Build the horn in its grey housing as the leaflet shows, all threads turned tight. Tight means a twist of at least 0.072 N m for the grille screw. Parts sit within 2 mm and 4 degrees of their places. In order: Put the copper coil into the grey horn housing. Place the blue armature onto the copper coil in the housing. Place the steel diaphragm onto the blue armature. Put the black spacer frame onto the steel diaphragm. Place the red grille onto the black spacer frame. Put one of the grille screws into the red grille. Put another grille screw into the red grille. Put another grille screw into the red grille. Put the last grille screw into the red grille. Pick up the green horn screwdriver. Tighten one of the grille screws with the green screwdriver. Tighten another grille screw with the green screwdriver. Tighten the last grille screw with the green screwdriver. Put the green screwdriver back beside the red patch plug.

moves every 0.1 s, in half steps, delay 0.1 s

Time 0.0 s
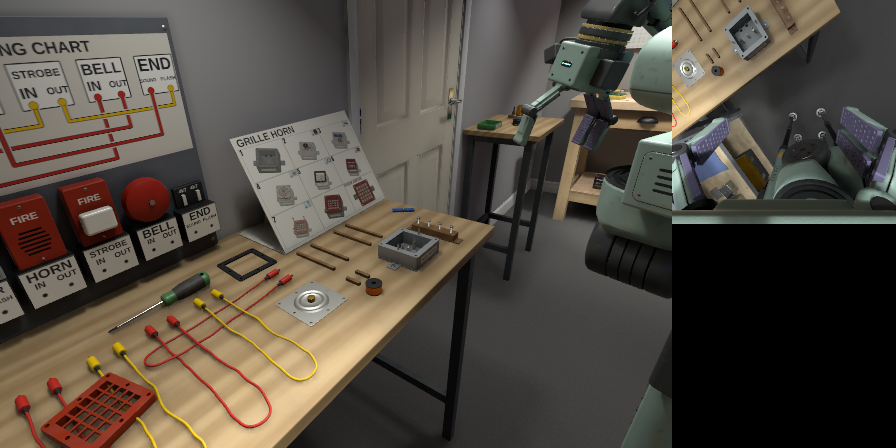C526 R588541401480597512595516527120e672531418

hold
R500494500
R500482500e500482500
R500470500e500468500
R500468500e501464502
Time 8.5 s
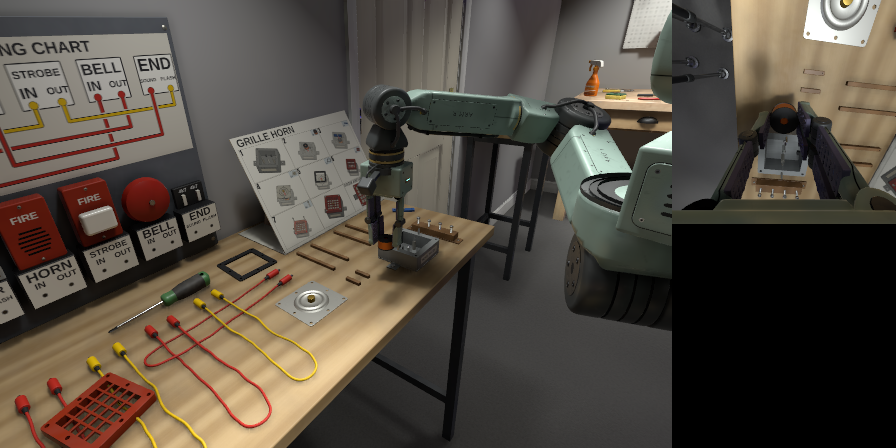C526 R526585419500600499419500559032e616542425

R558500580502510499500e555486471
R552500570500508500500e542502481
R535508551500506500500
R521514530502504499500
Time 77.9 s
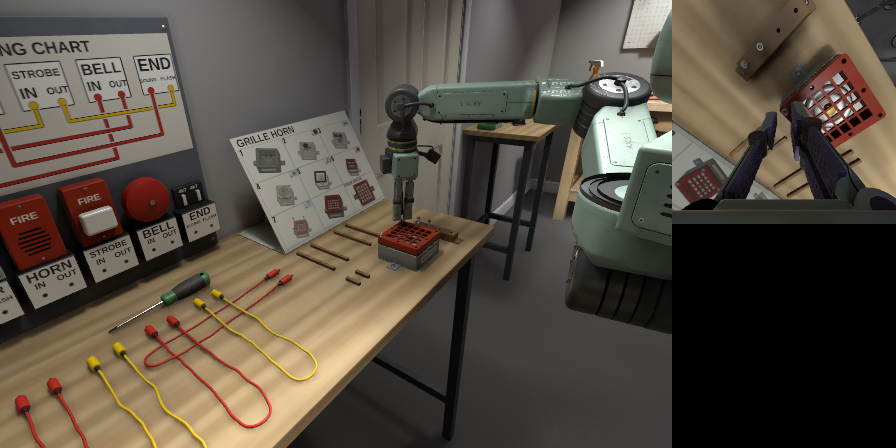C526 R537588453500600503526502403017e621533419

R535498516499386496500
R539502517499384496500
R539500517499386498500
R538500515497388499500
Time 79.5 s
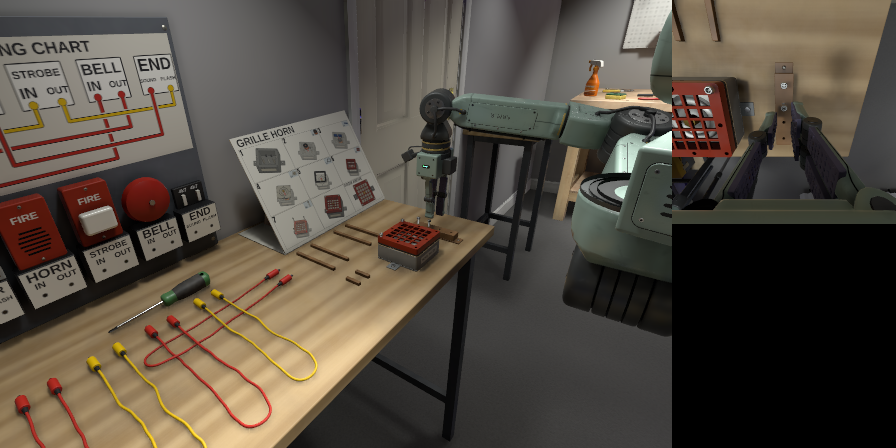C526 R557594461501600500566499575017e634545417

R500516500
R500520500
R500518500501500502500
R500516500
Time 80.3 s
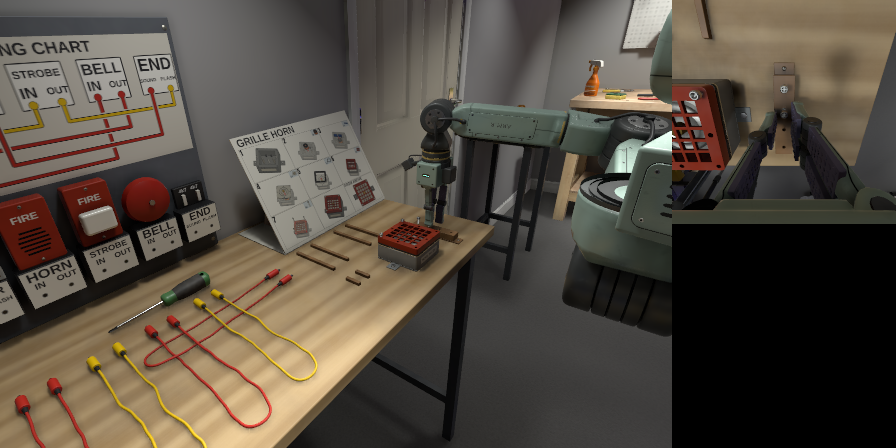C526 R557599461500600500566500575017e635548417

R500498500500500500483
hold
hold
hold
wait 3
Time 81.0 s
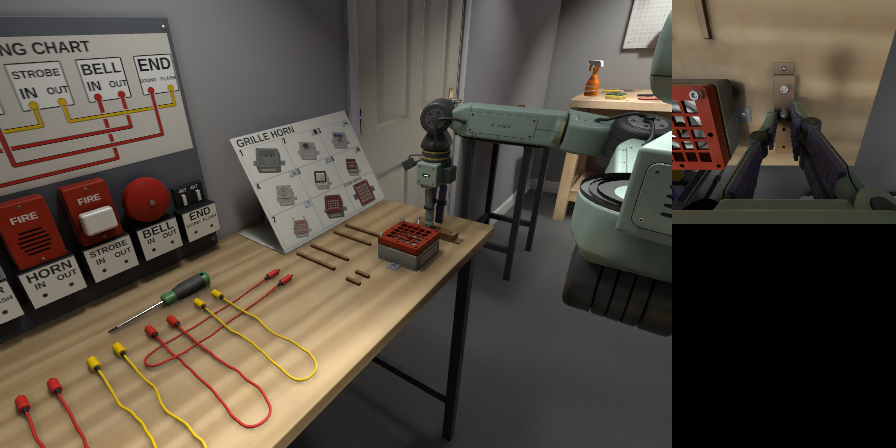C526 R557599461500600500566500575009e635548417

hold
hold
hold
hold
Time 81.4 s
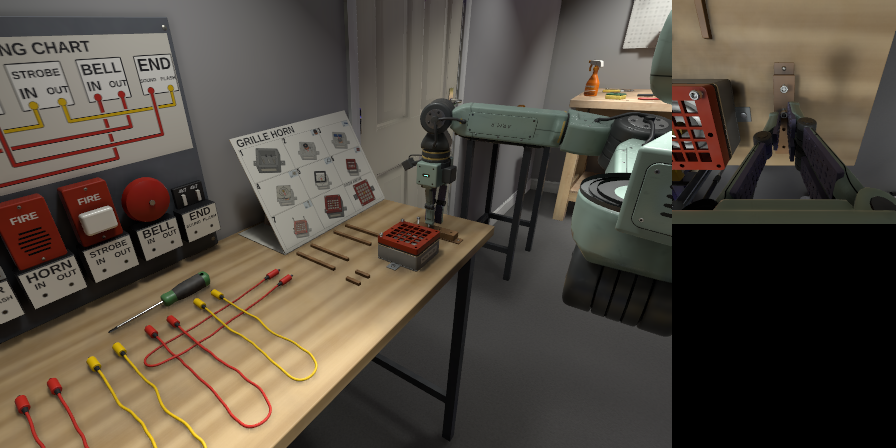C526 R557599461500600500566500575008e635548417

hold
R500484500
R500464500
R500440500
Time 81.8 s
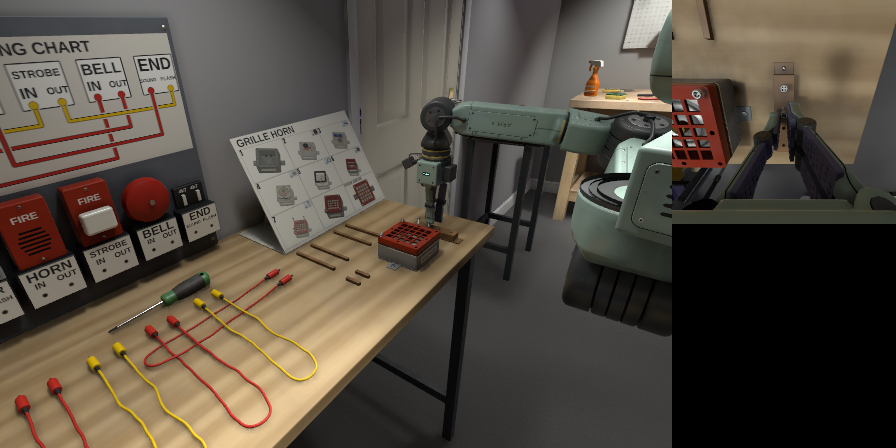C526 R557596461500600500566500575008e634546416

R497426497
R488430470
R475446439
R466472415
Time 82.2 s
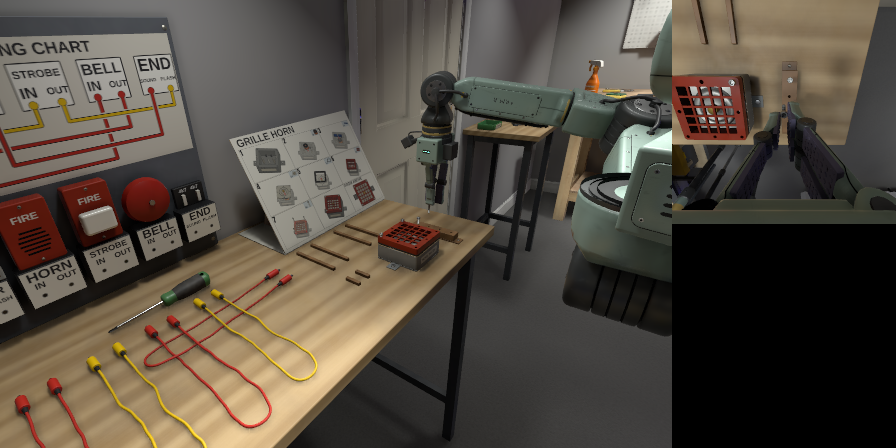C526 R554582455500600501566500575008e633539415

R461492403
R458504396
R458504396
R460502400
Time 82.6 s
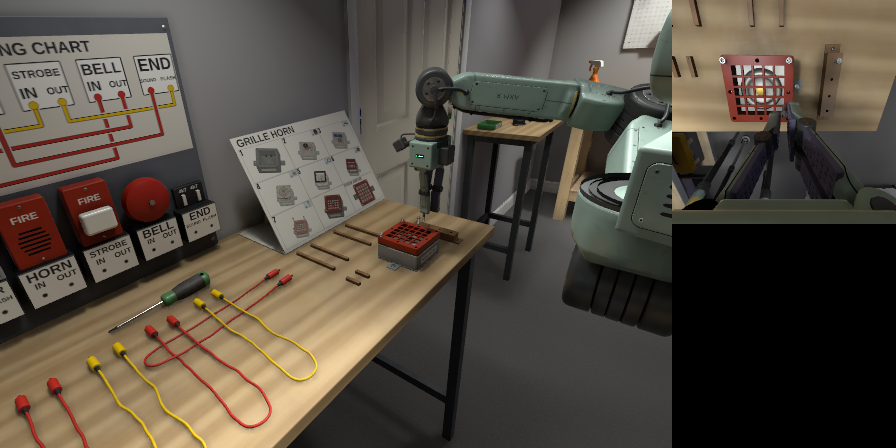C526 R546581435500600501566499575008e633535414

R464504409
R473512433
R483516462
R491514484
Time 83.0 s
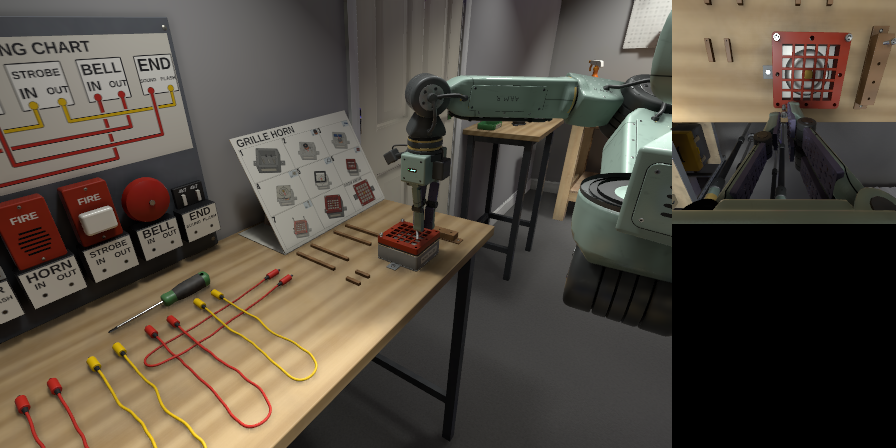C526 R541583421500600501566499575008e630532414

hold
hold
hold
R500502500
R500506500
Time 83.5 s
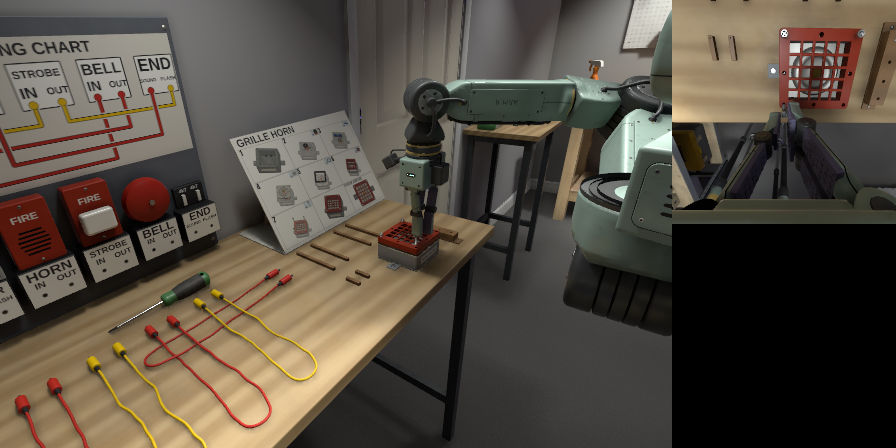C526 R540584420500600500566500575008e630533415

R499508498
R499510498
R500512500
R500512500
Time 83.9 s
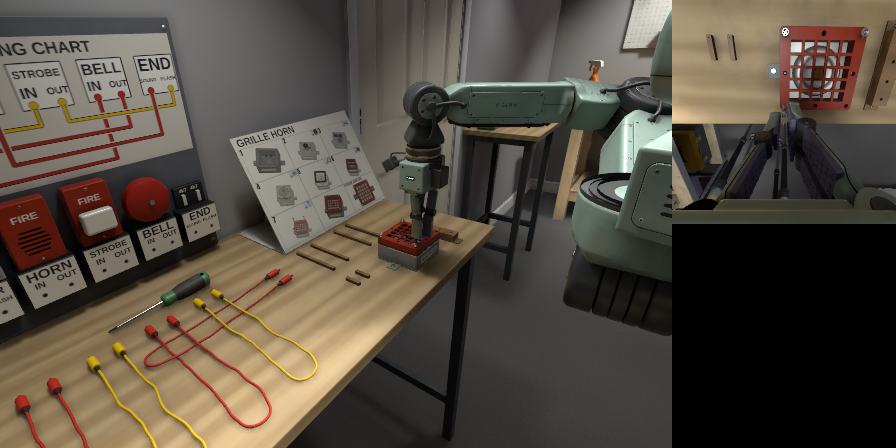C526 R540587420500600500566500575008e630534415

R500512500
R500512500
R500512500
R500512500
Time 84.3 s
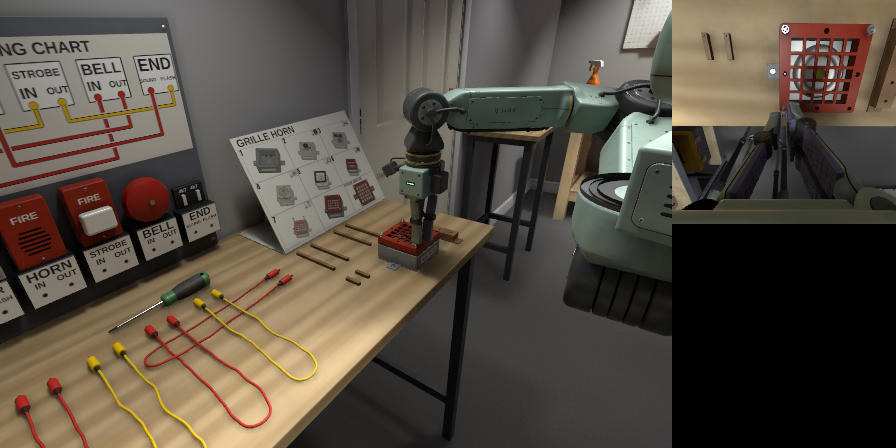C526 R540589420500600500566500575008e630535415

R500512500
R500512500
R500500500
hold
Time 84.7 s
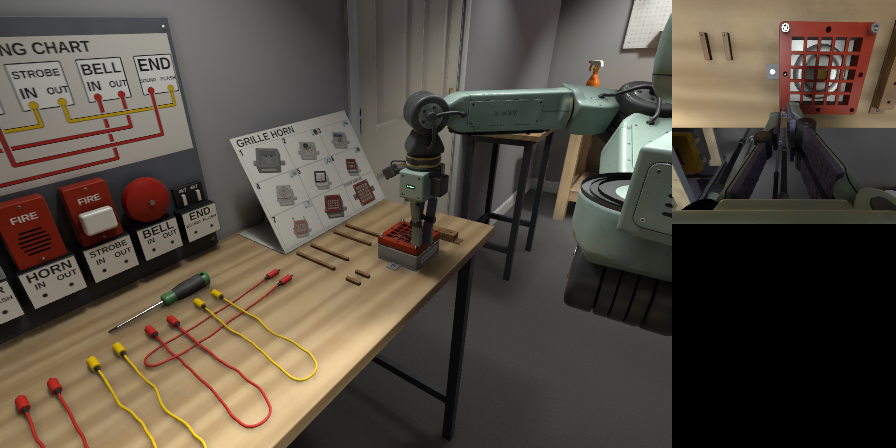C526 R540589420500600500566500575008e630535415

hold
hold
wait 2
R500490500
R500478500
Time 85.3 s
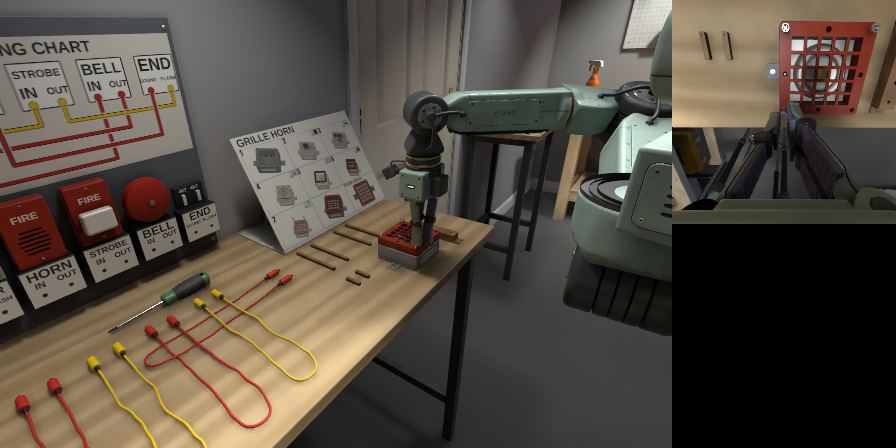C526 R540589420500600500566500575008e630535415

R500472500
R500476500
R500484500
hold
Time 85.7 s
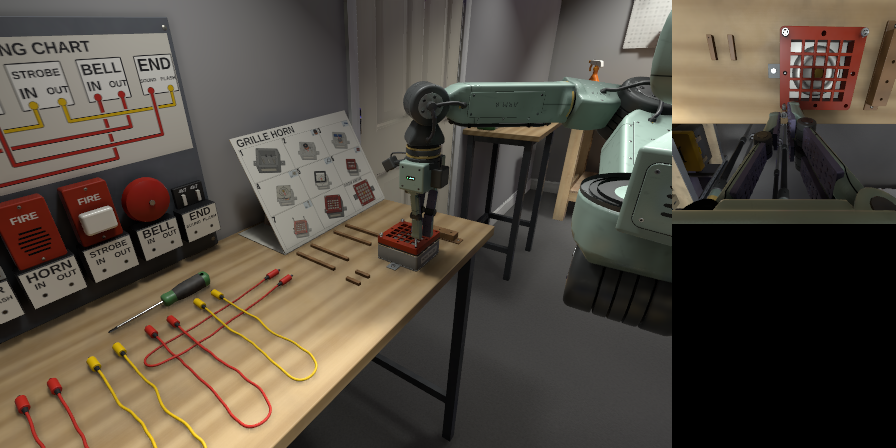C526 R540584420500600500566500575008e630533415

hold
hold
R501504502
R501508502
R501510502
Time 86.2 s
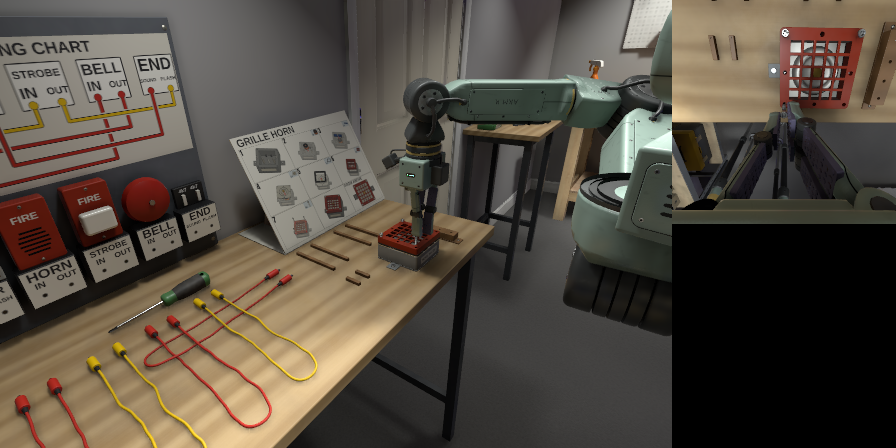C526 R540584420500600500566500575008e630533415

R501510502
R500512500
R500512500
R500512500
